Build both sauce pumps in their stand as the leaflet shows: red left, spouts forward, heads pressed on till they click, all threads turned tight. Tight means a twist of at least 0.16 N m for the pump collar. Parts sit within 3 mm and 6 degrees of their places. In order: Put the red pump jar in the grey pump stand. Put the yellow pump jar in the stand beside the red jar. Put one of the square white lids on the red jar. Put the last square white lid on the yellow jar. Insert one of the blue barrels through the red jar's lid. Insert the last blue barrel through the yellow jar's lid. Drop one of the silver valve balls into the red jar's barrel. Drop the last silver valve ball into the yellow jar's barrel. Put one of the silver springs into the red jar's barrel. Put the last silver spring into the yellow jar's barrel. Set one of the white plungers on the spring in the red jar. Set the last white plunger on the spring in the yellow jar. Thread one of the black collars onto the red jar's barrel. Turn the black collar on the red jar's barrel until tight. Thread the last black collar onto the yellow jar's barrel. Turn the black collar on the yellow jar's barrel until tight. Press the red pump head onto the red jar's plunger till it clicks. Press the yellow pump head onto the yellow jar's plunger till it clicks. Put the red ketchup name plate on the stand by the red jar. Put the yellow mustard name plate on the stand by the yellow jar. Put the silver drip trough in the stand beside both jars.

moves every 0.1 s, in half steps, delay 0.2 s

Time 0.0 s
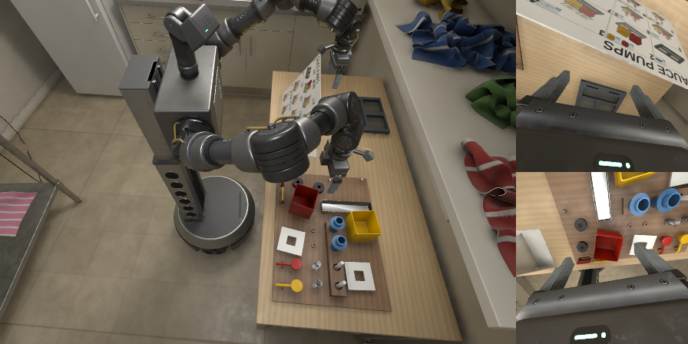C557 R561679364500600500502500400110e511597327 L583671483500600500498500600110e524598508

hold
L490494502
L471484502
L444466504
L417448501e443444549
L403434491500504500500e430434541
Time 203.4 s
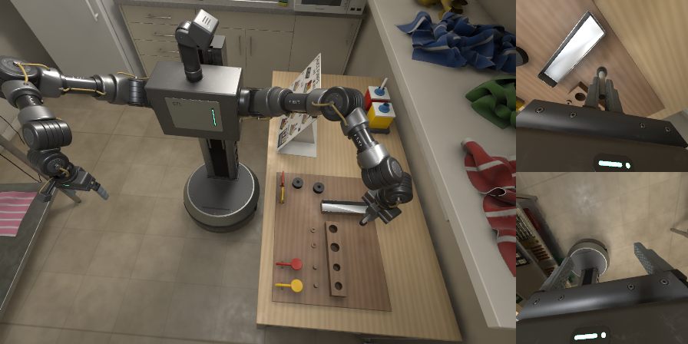C557 R356701358500600500400500510110e324620412 L604709345500600500553500415011e566628401

B441498529
B450499525
B460499519
R496504496 L497500492 B472499513
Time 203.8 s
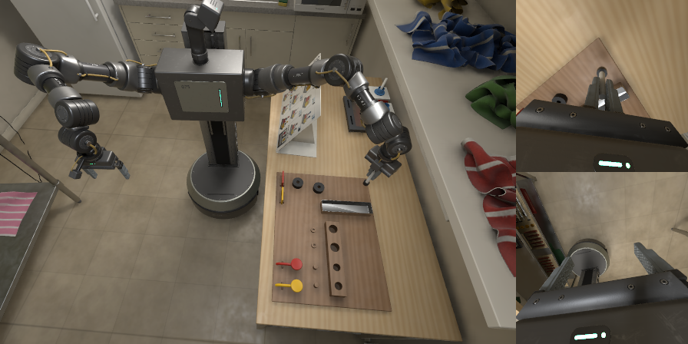C557 R368701378500600500400500500110e332620427 L617708387500600500561500420011e574627439

L498502492 B484500507
hold
R500502494
hold
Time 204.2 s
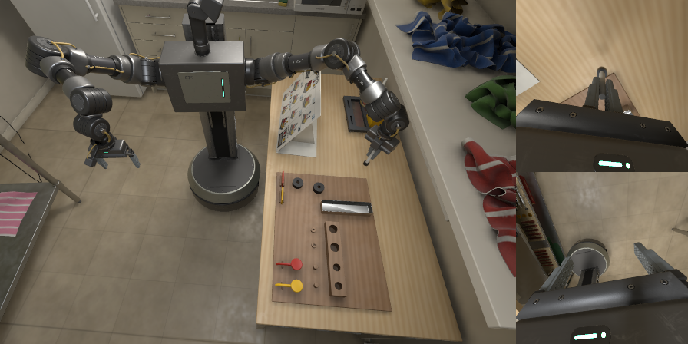C557 R374701388500600500400500496110e335620436 L621708408500600500564500423011e576628458

hold
hold
hold
hold
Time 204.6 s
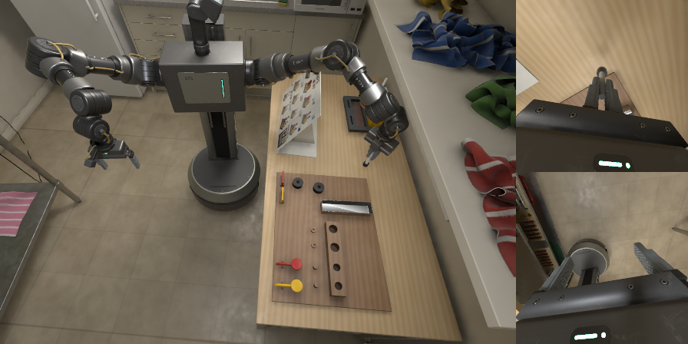C557 R373701387500600500400500496110e335620436 L621709407500600500564500423011e576628457

hold
L500496500
L500490502
L504466510
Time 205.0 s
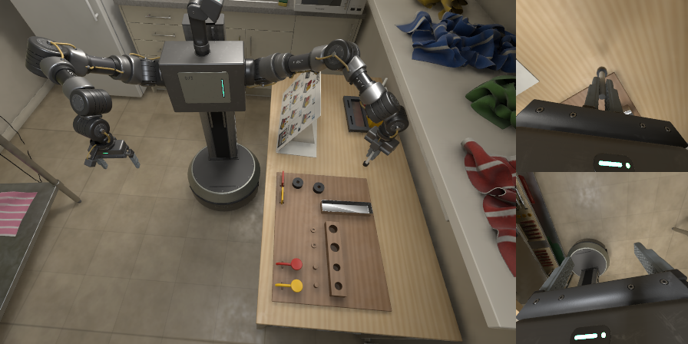C557 R373701387500600500400500496110e335620436 L621708407500600500564500423011e576627457

L509446524
L523440551
L536448578
L547460596
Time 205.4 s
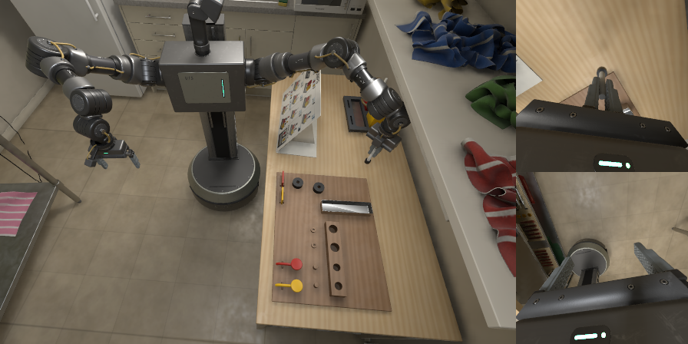C557 R373701387500600500400500496110e335620436 L622703408500600500564500423011e575625458

L549466602
L549468602
L547468602
L547468600
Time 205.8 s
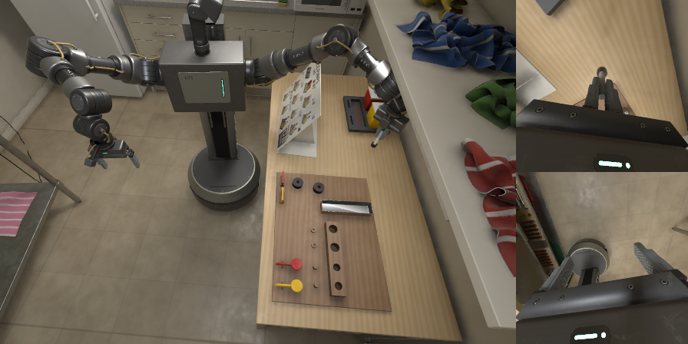C557 R373701388500600500400500496110e335620436 L630694425500600499564500423011e576620469

L547468600
L549468602
L549468602
L549468600
